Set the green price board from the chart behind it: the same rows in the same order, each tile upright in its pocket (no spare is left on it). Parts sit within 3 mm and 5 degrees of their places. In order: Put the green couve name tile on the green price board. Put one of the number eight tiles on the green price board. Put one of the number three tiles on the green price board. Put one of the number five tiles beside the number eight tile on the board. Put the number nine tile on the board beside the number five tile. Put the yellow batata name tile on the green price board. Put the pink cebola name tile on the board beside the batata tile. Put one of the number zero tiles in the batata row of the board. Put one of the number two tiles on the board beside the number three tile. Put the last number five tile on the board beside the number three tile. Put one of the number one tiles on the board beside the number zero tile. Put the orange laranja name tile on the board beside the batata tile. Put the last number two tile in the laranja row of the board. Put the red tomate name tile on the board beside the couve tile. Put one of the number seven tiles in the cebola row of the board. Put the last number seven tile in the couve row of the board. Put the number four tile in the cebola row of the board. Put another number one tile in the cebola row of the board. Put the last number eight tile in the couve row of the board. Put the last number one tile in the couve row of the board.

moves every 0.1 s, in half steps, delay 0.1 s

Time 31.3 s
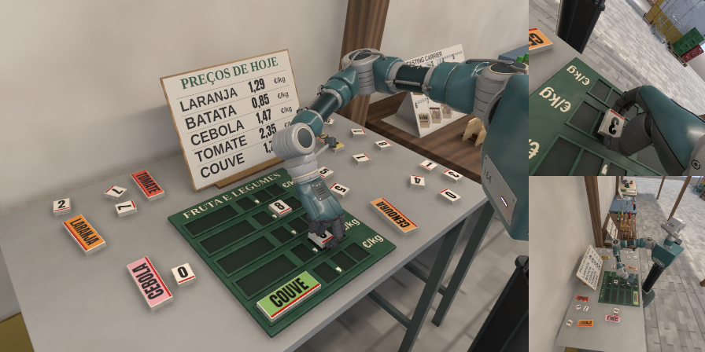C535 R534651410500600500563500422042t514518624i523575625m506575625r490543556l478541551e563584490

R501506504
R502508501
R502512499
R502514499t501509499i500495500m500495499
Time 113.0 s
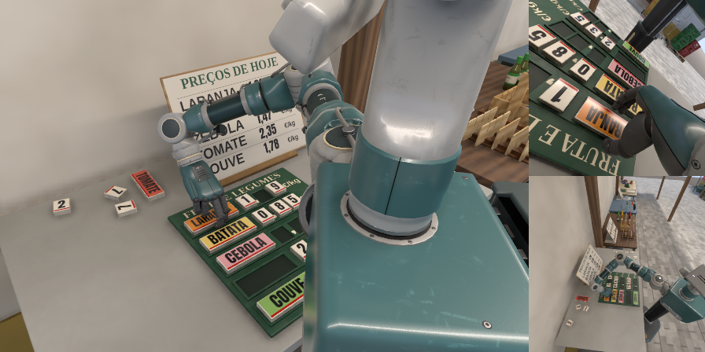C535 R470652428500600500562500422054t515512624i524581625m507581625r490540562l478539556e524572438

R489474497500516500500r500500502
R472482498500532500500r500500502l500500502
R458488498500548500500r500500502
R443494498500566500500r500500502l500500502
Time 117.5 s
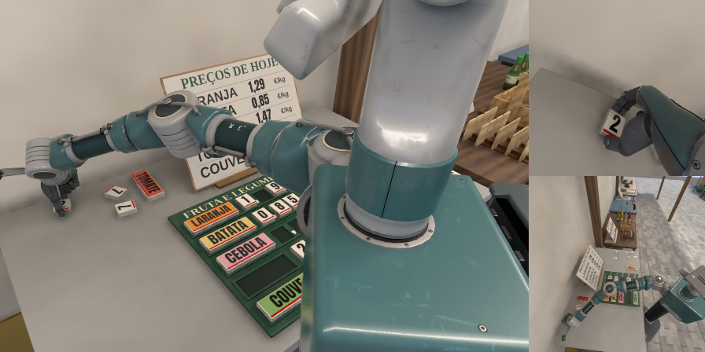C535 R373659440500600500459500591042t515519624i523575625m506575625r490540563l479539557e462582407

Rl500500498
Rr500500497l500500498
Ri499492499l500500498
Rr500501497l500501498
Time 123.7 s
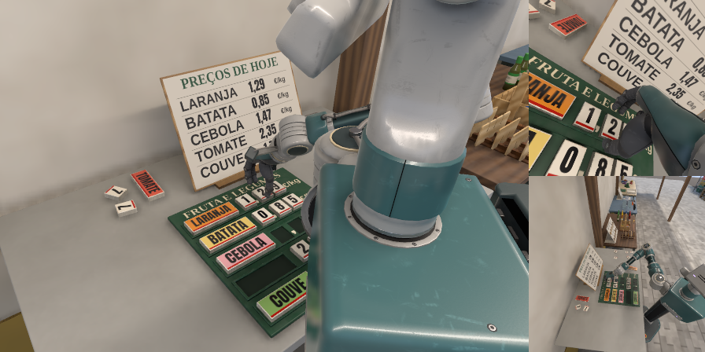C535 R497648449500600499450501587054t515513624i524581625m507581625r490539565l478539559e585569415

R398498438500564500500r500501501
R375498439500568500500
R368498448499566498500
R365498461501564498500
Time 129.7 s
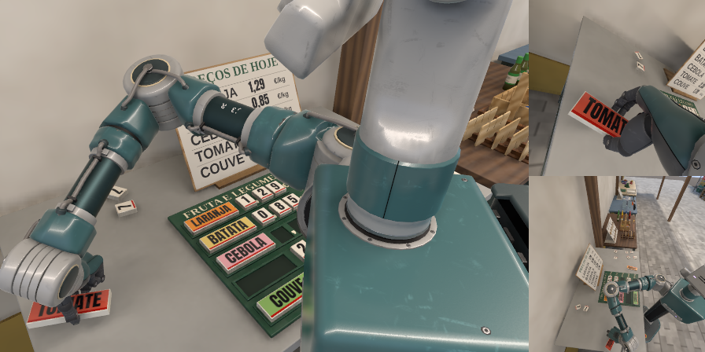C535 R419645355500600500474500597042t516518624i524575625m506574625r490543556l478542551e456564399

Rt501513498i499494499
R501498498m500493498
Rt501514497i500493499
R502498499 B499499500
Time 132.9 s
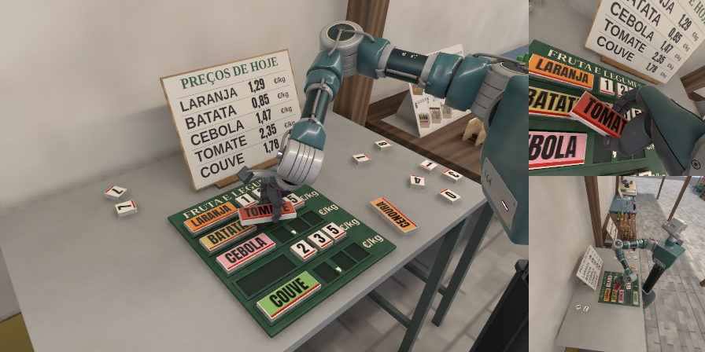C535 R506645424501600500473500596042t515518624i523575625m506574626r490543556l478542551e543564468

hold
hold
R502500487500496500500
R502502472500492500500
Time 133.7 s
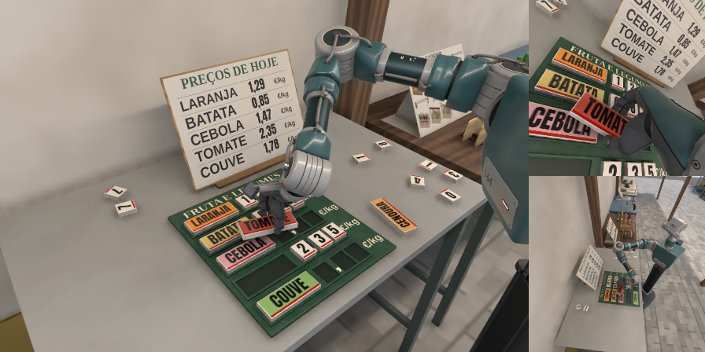C535 R506647409501600500458501591042t515518624i523575625m506574626r490543556l478542551e537565458

R500512394501464502500e469512424
R500512410500470500500e477512438
R501516439500480500500e485516456
R499512463498488501500e493510475
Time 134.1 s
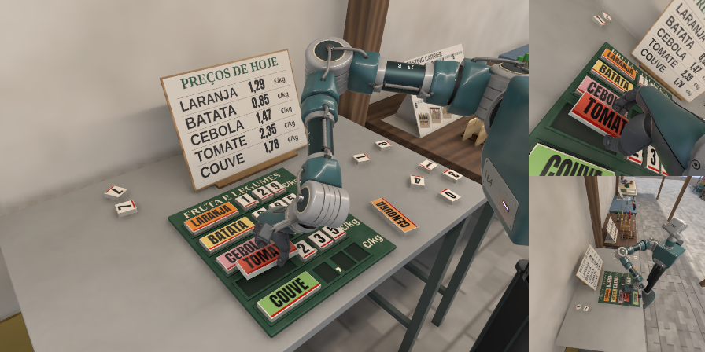C535 R505650391501600501439500579042t515518624i523575625m506574626r490543556l478542551e532568445

R501510483498494501500e497508488
R502506493e499504498
R501498498e500500500
Re500500500
hold
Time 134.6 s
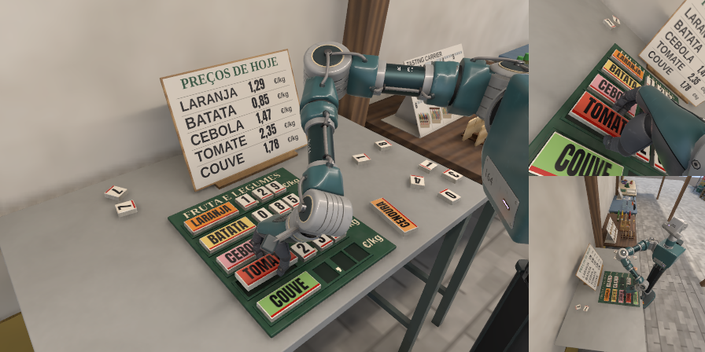C535 R505651389500600500437501578042t515518624i523575625m506574626r490543556l478542551e532569443

hold
R501504498500498500500
R501508498
R501512498
R501514498t501510499m500495499
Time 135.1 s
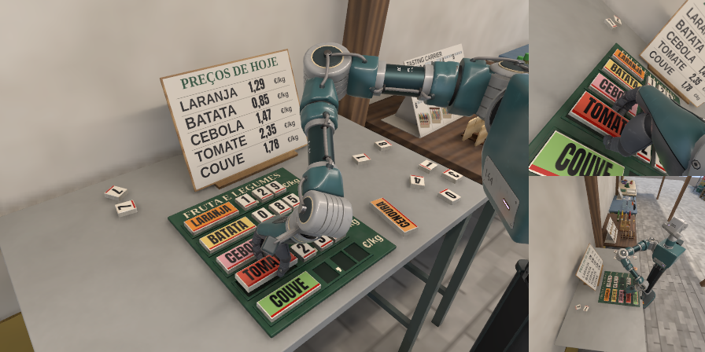C535 R505653389501600499437501577042t515518624i523575625m506574626r490543556l478542551e531569443

R503514497t500503500i500498500m500498500
R504510499t500499500i500501500m500501500
Rt500499500i500502500
Rt500499500i500502500m500502500
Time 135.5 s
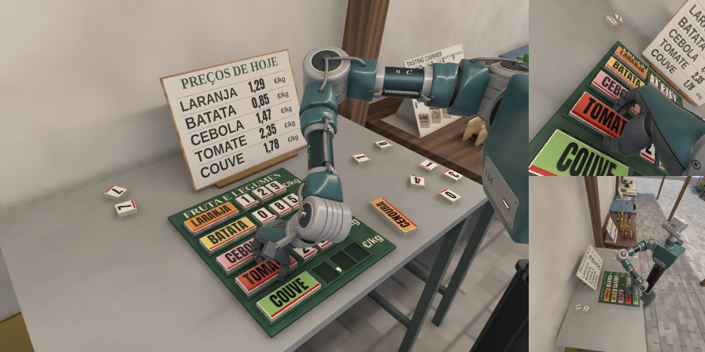C535 R505655389500600500437501577045t515516625i523576625m506575626r490543556l478542551e531571443

Rt500498500i500503500m500503500
Rt500496500i500504500m500506500r500499501l500499501
Rm500505500r500499502l500500503
Rt500498500m500503500r500498506l500499504
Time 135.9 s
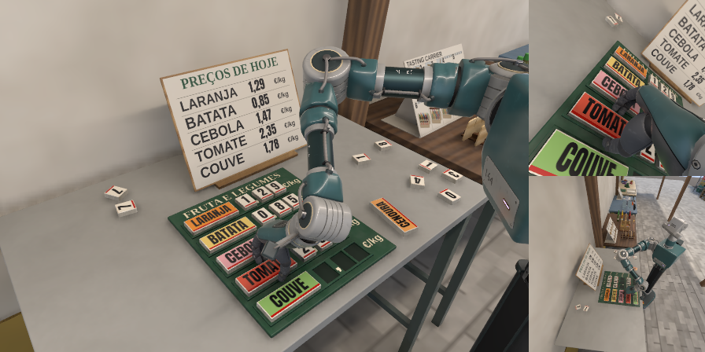C535 R506655389501600499437501577052t515513625i523580625m506581626r490542557l478541552e531571443

R501500498r500499504l501497504
R499500496r500498504l501498505
Rr500498503l500500503
Rr500499503l500500503
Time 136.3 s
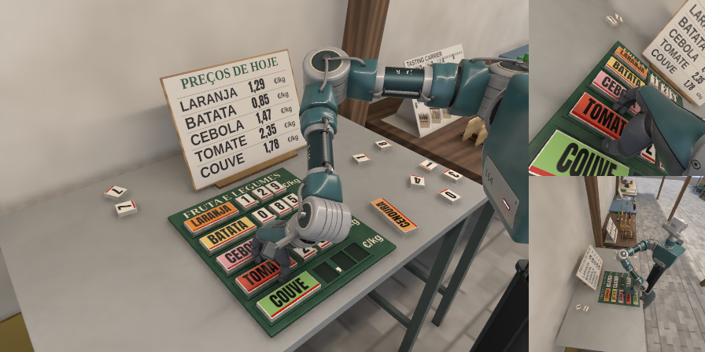C535 R505655389501600500437501577054t515512625i523580625m506581626r490540562l478539557e531571443

hold
Rr500500502
R504488499r500500502l501500501
R504468499
R498454501500498500500r500501501
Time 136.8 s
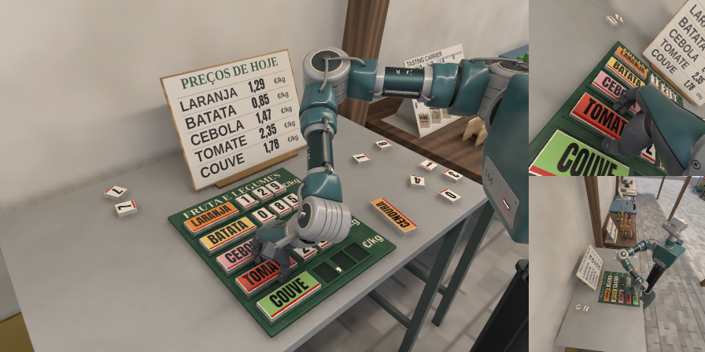C535 R505654389501600499436501577054t515512625i523580625m506581626r490539565l479539559e532570443

R488458503502496499500e503470512
R471468509500490500500i500501500e505470511
R455480516500484500500
R442488522501480502500
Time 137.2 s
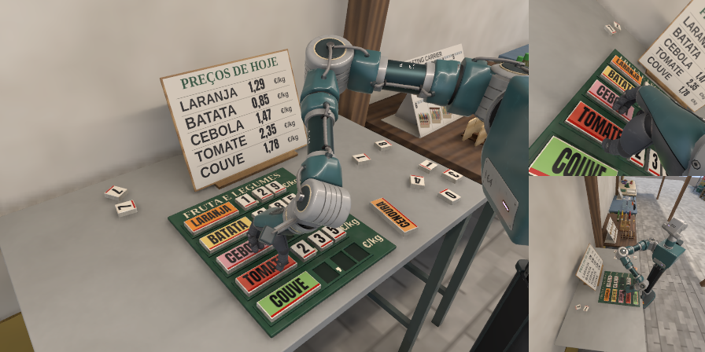C535 R501646390501600500433501574054t515512625i523581625m506581626r490540566l479539560e533564447

R438494525501478502500
R447498520500480500500
R462498513500486500500e503496510
R481498506501492502500e501494504
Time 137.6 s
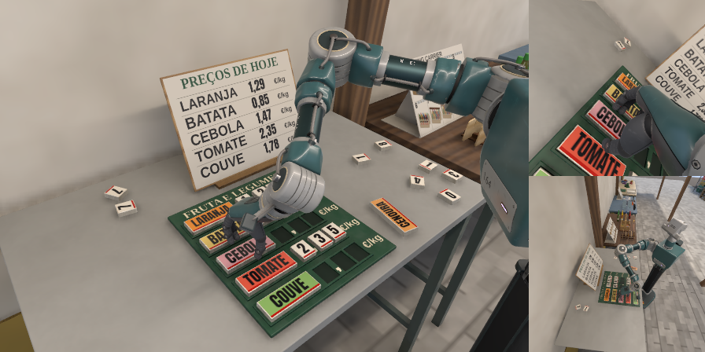C535 R489645395501600500423501564054t515512625i523581625m506581626r490540566l479539560e534563451

hold
hold
R501498498
hold
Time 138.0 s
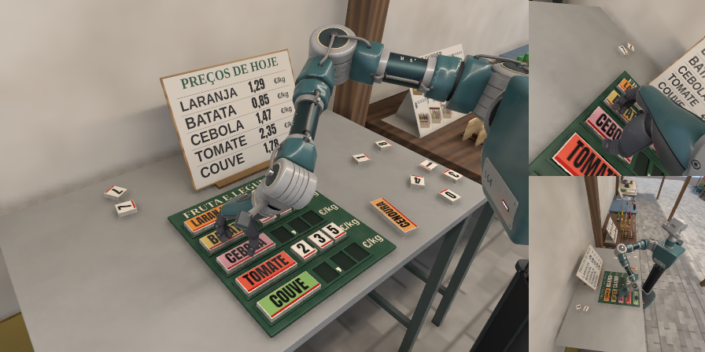C535 R488645396500600500421500562054t515512625i523581625m506581626r490540566l479539560e534562451

R501500498 B502502498
B509506491
B519512482
B530518472
B539523465
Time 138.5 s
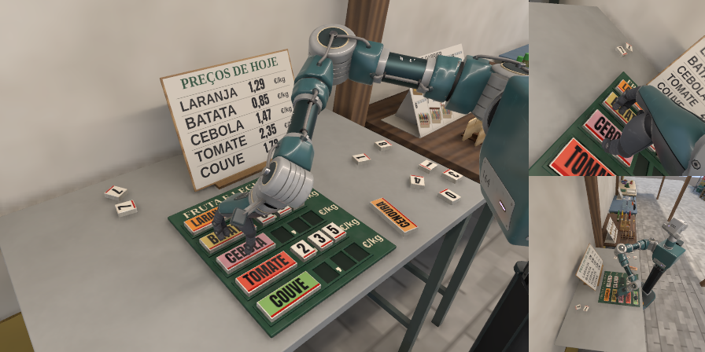C535 R484645398500600500424500565054t515512625i523581625m506581626r490540566l479539560e530562451

B545527459
B549529455
B550530453
B550529454
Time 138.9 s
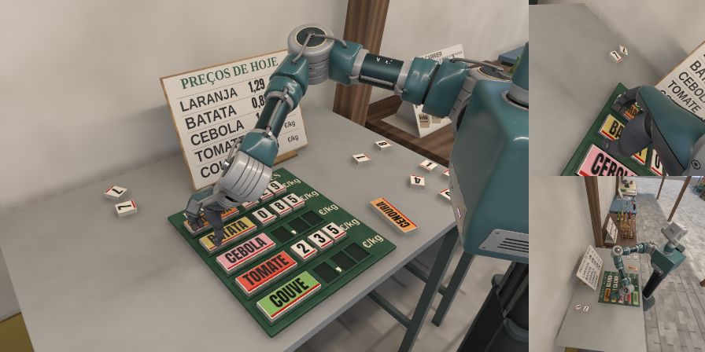C535 R466645406500600500432500573054t515512625i523581625m506581626r490540566l479539560e519562454

B546527457
B541524462
B533520468
B524515476
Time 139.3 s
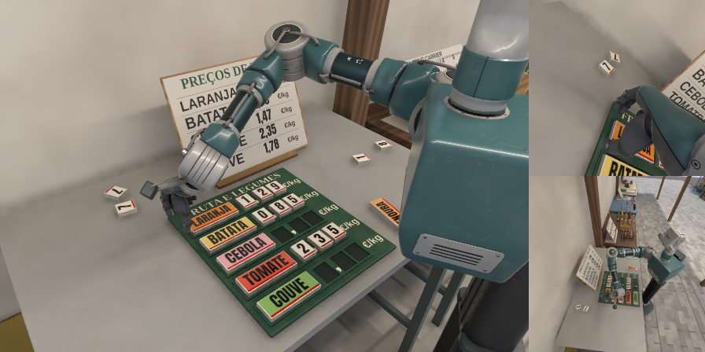C535 R450645416500600500441500581054t515512625i523581625m506581626r490540566l479539560e510562457

B514508486
hold
hold
hold
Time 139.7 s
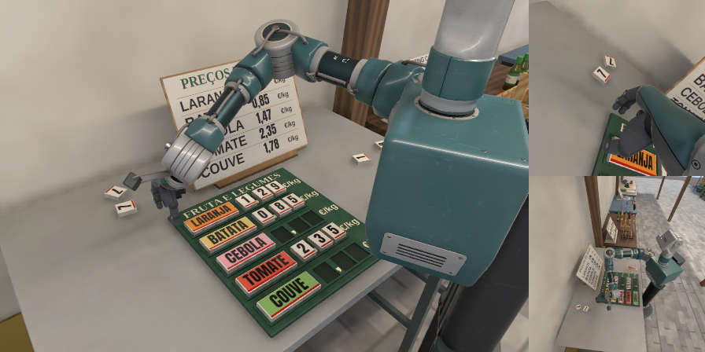C535 R447645420500600500444500583054t515512625i523581625m506581626r490540566l479539560e508562459

hold
hold
hold
hold
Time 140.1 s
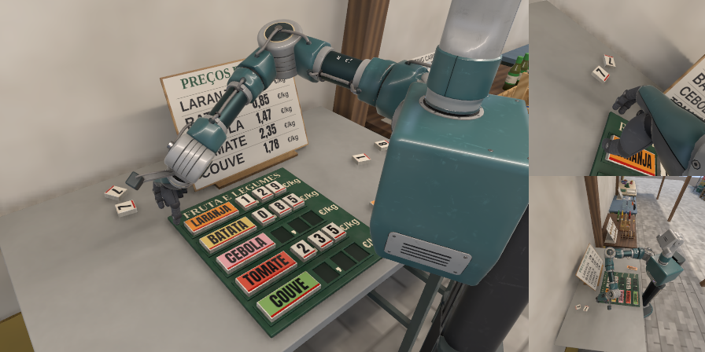C535 R447645420500600500444500583054t515512625i523581625m506581626r490540566l479539560e508562458

hold
R495500504500496500500
R483500511500492500500
R466502527500486500500
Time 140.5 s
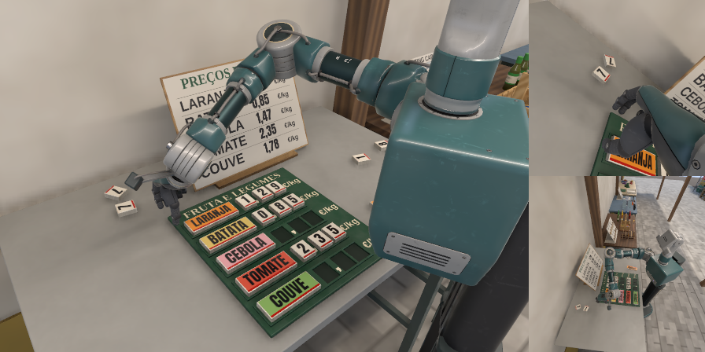C535 R446645420500600500442500582054t515512625i523581625m506581626r490540566l479539560e509562459

R449504540500480500500
R431506556500472500500e510502512
R419506564501466502500
R408504571501462502500
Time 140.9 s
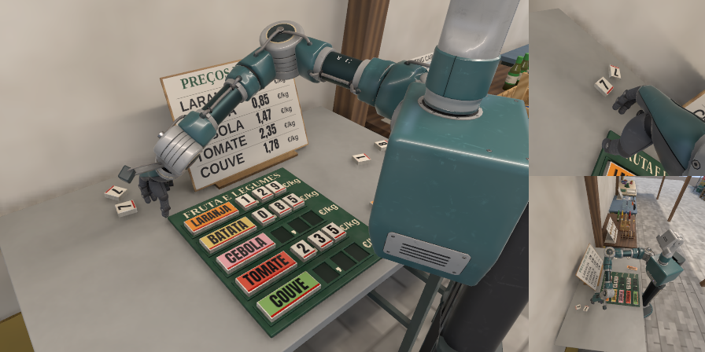C535 R434647430501600499430501571054t515512625i523581625m506581626r490540566l479539560e510563461

R408506575501462502500
R408506575501462502500e491526490
R410508570501462502500
R422510559503468503500
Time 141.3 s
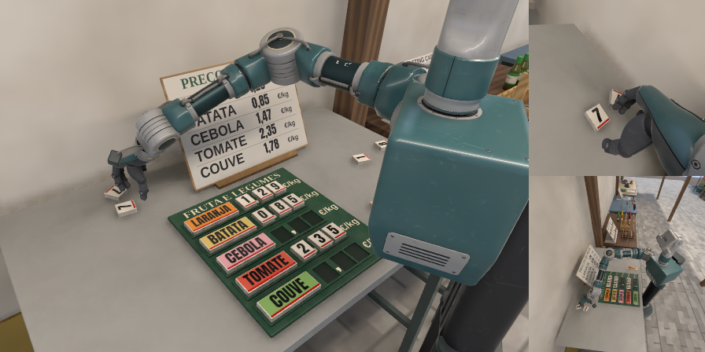C535 R415648446501600499414501550054t515512625i523581625m506581626r490540566l479539560e509569460

R439516547501474504500
R460518533501482502500
R477520519501490502500
R489514505501494502500
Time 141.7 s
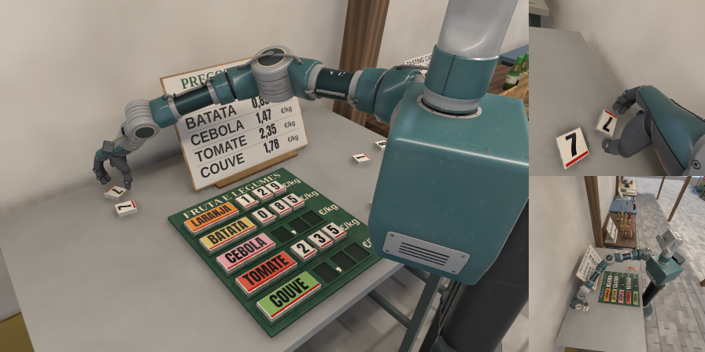C535 R404652456501600500406501535054t515512625i523581625m506581626r490540566l479539560e505577454

R498504499501498502500
hold
hold
hold
